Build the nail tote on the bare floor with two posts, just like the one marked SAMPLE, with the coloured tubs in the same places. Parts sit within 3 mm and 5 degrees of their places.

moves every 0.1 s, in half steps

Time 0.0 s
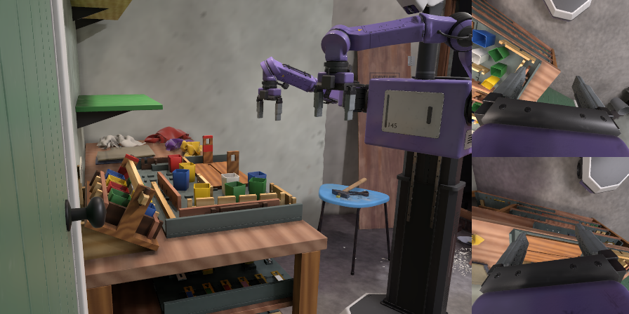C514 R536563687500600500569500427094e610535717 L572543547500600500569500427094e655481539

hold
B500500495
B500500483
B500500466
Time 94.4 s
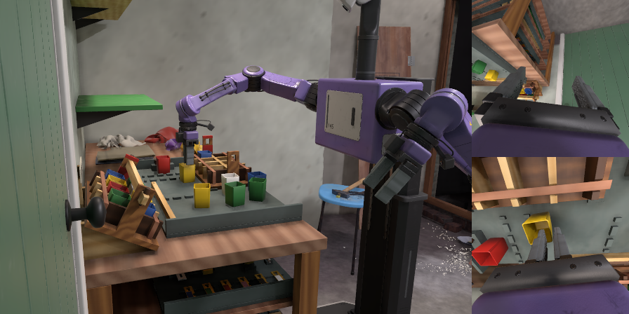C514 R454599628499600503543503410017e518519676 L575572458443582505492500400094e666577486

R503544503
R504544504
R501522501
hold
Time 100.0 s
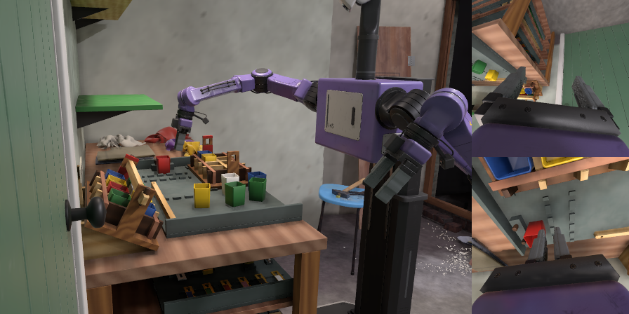C514 R437592657476597494533502406017e527521690 L575572458443582505492500400094e666577486

R406542510494502522500
R441540506
R471524506498500509500
hold
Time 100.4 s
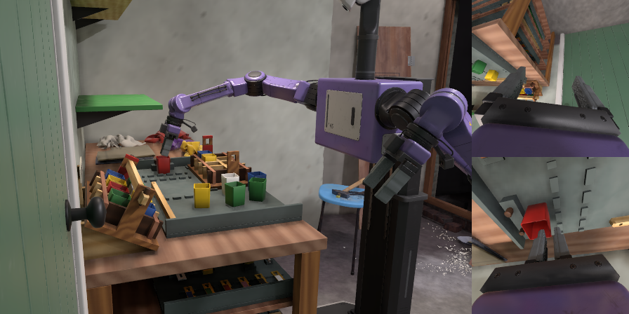C514 R425598658468594492532503405017e521524684 L575572458443582505492500400094e666577486

hold
hold
hold
hold
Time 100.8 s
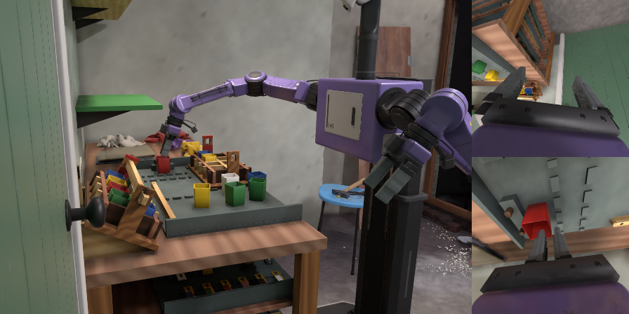C514 R425598658467594491532503405017e521525684 L575572458443582505492500400094e666577486

R501522501
R504542501501498501500
R504542501
hold
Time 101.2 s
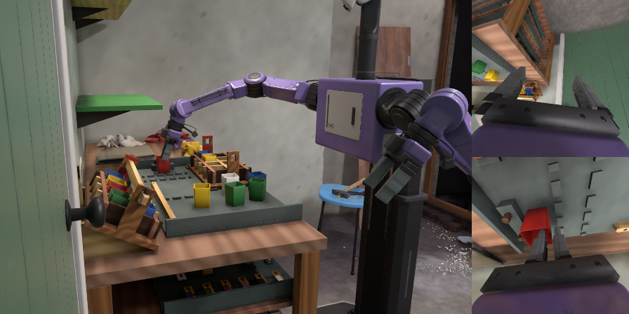C514 R425603658467594492533503406017e521526684 L575572458443582505492500400094e666577486

hold
hold
R500500500500500500482
R500500500
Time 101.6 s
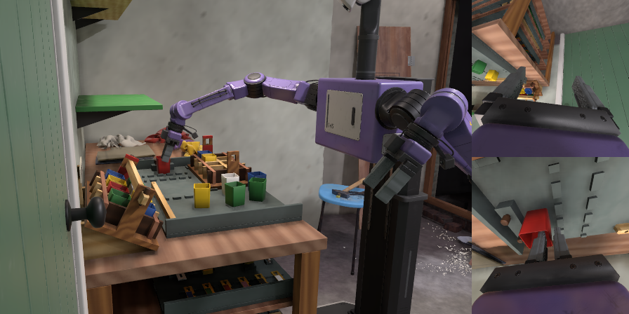C514 R425604658467594492533503406009e520526684 L575572458443582505492500400094e666577486

hold
hold
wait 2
R500496500
R504488498e508502509
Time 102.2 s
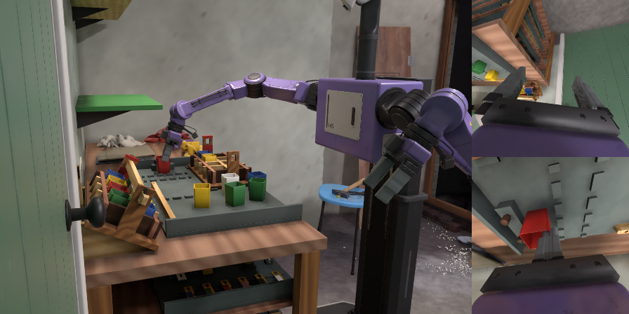C514 R425604658467594492533503406002e521526684 L575572458443582505492500400094e666577486

R522456490
R546424482
R575408470
R597416463
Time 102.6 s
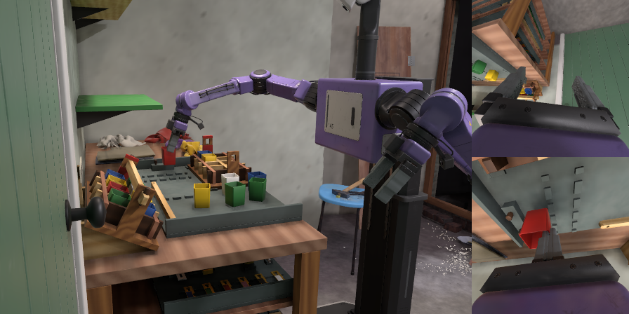C514 R432593656466594492533504406002e526523691 L575572458443582505492500400094e666577486

R607428458
R608434457
R611444454
R615456452500498497500
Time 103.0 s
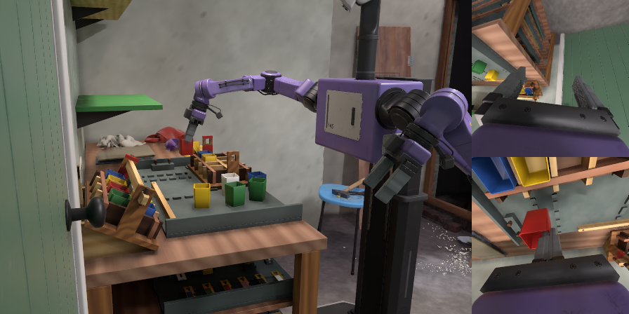C514 R451581648466594492533504406002e538523701 L575572458443582505492500400094e666577486

R620476452
R620492452
R611518457
R593536462
